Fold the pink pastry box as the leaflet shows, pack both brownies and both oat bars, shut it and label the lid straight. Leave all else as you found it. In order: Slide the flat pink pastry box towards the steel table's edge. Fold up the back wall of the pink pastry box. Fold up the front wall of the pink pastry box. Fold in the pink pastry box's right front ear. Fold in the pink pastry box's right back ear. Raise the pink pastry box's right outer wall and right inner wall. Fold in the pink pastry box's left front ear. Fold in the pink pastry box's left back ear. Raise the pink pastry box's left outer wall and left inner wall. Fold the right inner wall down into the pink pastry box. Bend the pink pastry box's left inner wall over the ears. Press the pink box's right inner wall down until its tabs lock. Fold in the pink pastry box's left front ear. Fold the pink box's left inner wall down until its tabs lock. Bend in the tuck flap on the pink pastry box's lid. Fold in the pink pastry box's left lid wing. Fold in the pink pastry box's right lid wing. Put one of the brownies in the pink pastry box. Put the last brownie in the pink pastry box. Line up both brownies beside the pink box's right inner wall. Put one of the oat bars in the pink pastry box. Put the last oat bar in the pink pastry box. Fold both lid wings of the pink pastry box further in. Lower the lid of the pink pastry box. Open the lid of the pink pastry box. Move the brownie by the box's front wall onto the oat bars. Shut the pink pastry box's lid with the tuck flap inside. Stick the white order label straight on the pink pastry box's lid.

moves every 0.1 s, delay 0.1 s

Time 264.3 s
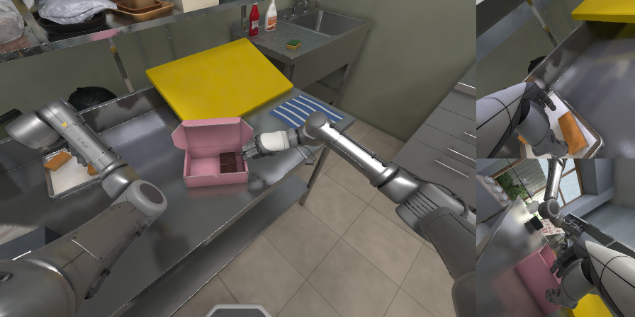C549 R514642374443578523419450469030t515528634i526574635m507573636r490544571e609607300 L366641376499600499540499408043t512490634i516408636m507453580r489457571e439619307 E500549

Ri500496500 Le464524470
L500499499e462520470
L500499499e472512479
Le487504491
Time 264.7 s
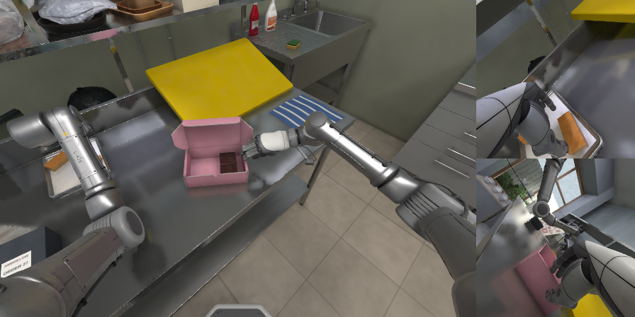C549 R514642374443578524419450469030t515528634i526574635m507573636r490544571e609607300 L366641376499600498540499408043t512490634i516408636m507453580r489457571e428626298 E500549

hold
hold
hold
hold
L498496501501500501500
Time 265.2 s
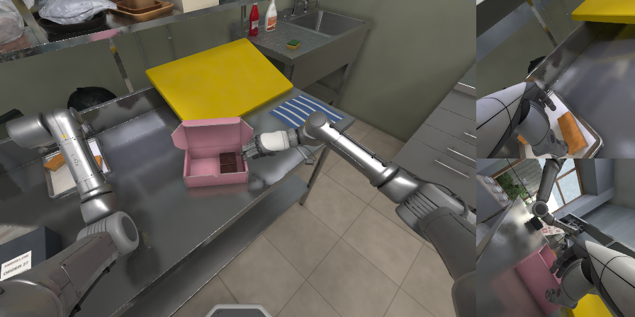C549 R514642374443578523419450469030t515528634i526574635m507573636r490544571e609607300 L366641376499600499540500408043t512490634i516408636m507453580r489457571e425628295 E500549

L495488504502500502500e488498499
L490477509503501505500e476496497
L487469512505501507500e466494494
L486463514506502508500e458491491
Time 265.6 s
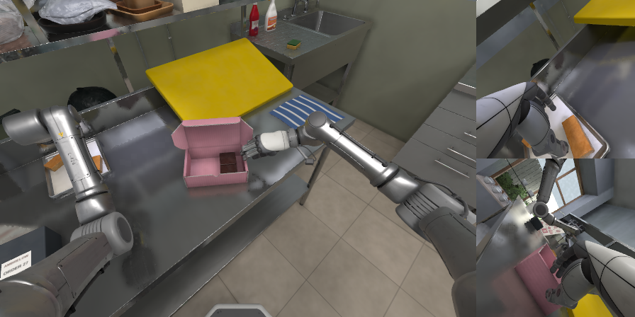C549 R514642374443578523419450469029t515528634i526574635m507573636r490544571e609607300 L363635379495600502539504408043t512490634i516408636m507453580r489457571e417626294 E500549

L489462515505503509500e451487488
L494465515504504510500e445483484
L500472515504504508500e441479479
L506483513504504505500e440474476
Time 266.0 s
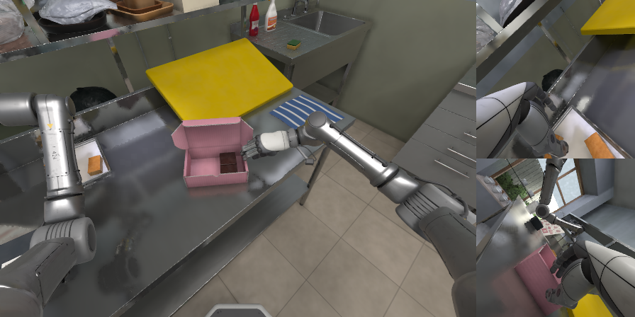C549 R514642374443578523419450468029t515528634i526573635m507573636r490544571e609607300 L359622385483598508535513407043t512490634i516408636m507453580r489457571e402622290 E500549

L511497509503504500500e443471473
L515512502502503495500e447468471
L516525494500501491500e451465470
L513534486497499489500e458465472
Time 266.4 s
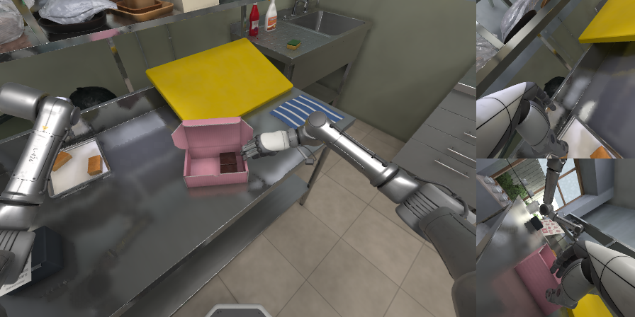C549 R514642374443578523419450468029t515528634i526573635m507573636r490544571e609607300 L363621389482598512530517406043t512490634i516408636m507453580r489457571e373607276 E500549

L508538479495497489500e465466475
L504536475494496490500e472469479
L500530476494495491500e480475484
Ri500497500 L499522480495496493500e487482490
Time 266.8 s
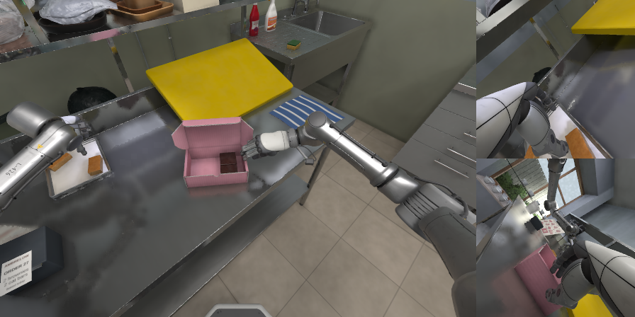C549 R514642374443578523419450468029t515528634i526573635m507573636r490544571e609607300 L366637381495600504536505407043t512490634i516408636m507453580r489457571e361595267 E500549

L500511488497498496500e493490495
L501504495e498496500
hold
hold
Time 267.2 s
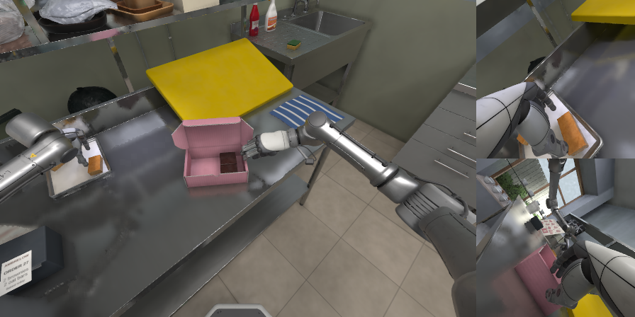C549 R514642374443578523419450468030t515528634i525574636m507573636r490544571e609607300 L366641377500600500539500408043t512490634i516408636m507453580r489457571e359592265 E500549

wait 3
Ri500496499 L501498499
L502498499
hold
hold
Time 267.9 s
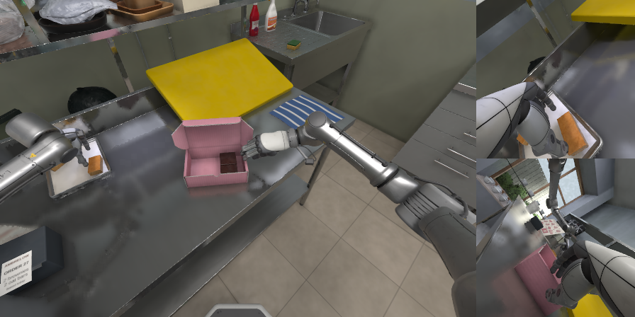C549 R514642374443579523419450468029t515528634i525573635m507573636r490544571e609607300 L366641377500600500539500408043t512490634i516408636m507453580r489457571e359592265 E500549

L501502499t499503500i500497500
Ri501497499 L502504499t499506500i500494500
L502506499t498509500i500491500
L502506499t499509500i500491500
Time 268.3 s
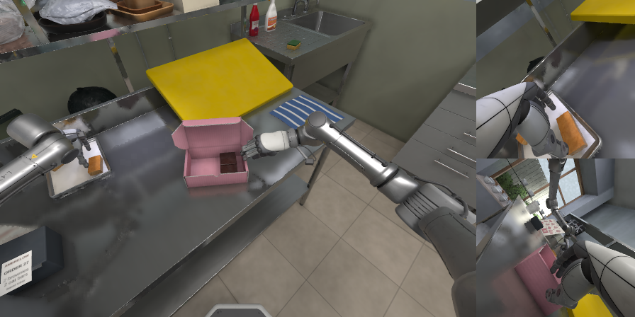C549 R514642374443579523419450468029t515528634i526573635m507573636r490544571e609607300 L366642376500600500539500408048t511493634i516405636m507453580r489457571e359592265 E500549

Ri500497500 L502506499
L502506499
L502506499
L502506499500501500500
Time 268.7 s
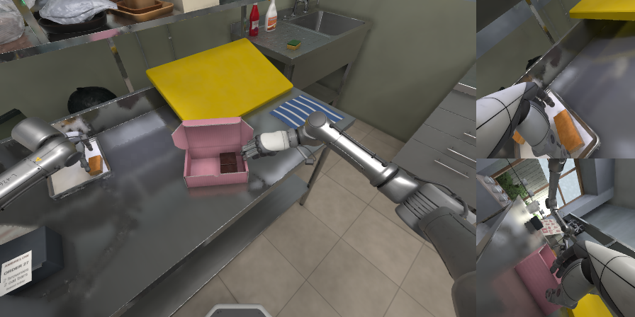C549 R514642374443579524419450469030t515528634i526574635m507573636r490544571e609607300 L367646376500600500539500408061t510502634i516396636m507453580r489457571e360595265 E500549

Ri500497500 L502509499
L501512499
L501514499
L501513500
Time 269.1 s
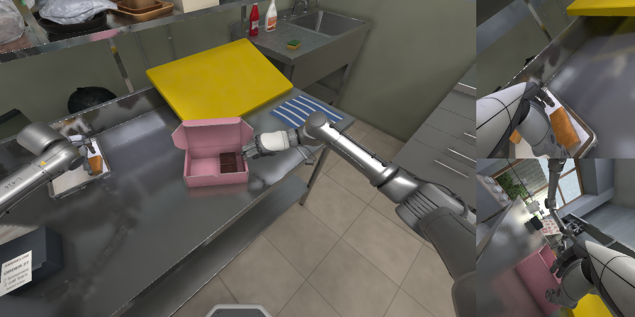C549 R514642374443579524419450469030t515528634i526574635m507573636r490544571e609607300 L367650376500600500538500408061t510502634i516396636m507453580r489457571e362597265 E500549

L501508500
L501503499
Lt500498500
Ri500497500
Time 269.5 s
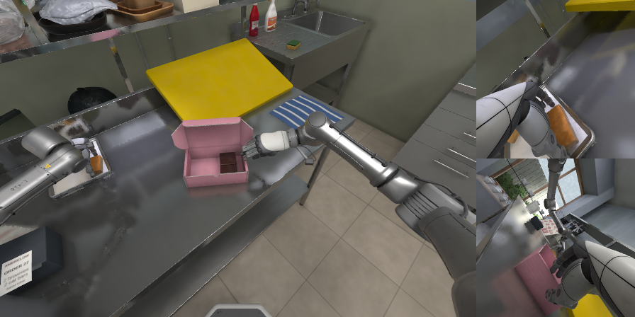C549 R514642374443578524419450469030t515528634i526574635m507573636r490544571e609607300 L367652377500600499538499408062t510503634i516396636m507453580r489457571e362598265 E500549

Lt500499500
L500502500t500496500i500503500
L499502501t501495500
Li500503499
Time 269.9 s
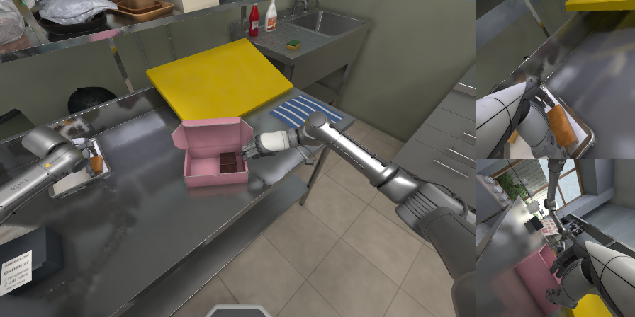C549 R514642374443578524419450469030t515528634i526574636m507573636r490544571e609607300 L367653377500600499538499408062t510504633i516398636m507453580r489457571e362598266 E500549

L500502500t501493501i500503500
Ri500496499 Lt501493501i500504500
Li500505500
hold
Li500504500
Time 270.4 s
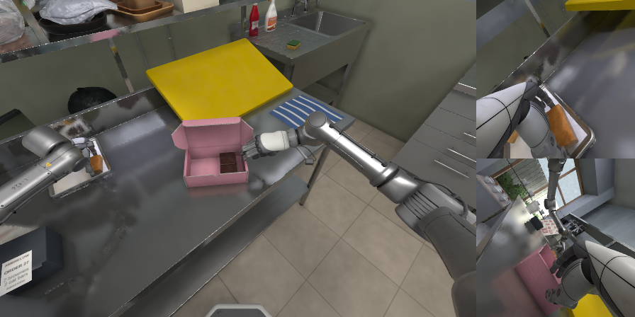C549 R514642374443578524419450468029t515528634i525573635m507573636r490544571e609607300 L367653377500600499538499408058t510503633i516404636m507453580r489457571e362598266 E500549

Li500505500
Li500505500
Lt500495501i500501500
Lt500492501i500503500m500500498r500500498
Ri500497500 Lm500500497r500500497
Lm500500496r500500497
